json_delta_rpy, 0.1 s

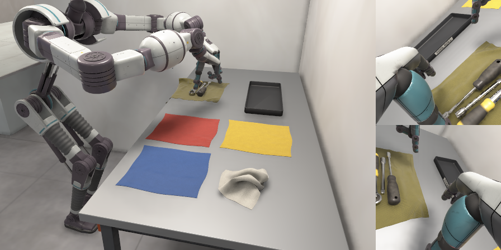R 770 12 972, 0 1 -100, 66 75 0, 85, tips 22 -13 152, 22 130 152, 8 54 93. L 725 285 964, 0 -1 -100, -96 29 0, 84, tips 21 14 152, 21 -127 154, 9 -55 93. Base. Camera 1013 -1356 1435, -22 87 -44, 97 24 0

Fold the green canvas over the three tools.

{"right": {"position": {"x": 0.9, "y": 2.0, "z": -2.0}, "rotation": {"roll": 0.0, "pitch": 0.0, "yaw": 1.5}, "grip": 0.66, "thumb": {"thumb_x": 0.1, "thumb_y": 2.9, "thumb_z": 0.9}, "index": {"index_x": 0.0, "index_y": -2.0, "index_z": 1.0}}, "left": {"position": {"x": 1.9, "y": 1.1, "z": -1.0}, "rotation": {"roll": 0.0, "pitch": 0.0, "yaw": -2.0}, "grip": 0.66, "thumb": {"thumb_x": 0.0, "thumb_y": -2.0, "thumb_z": 1.0}, "index": {"index_x": 0.0, "index_y": 3.0, "index_z": 1.0}}}
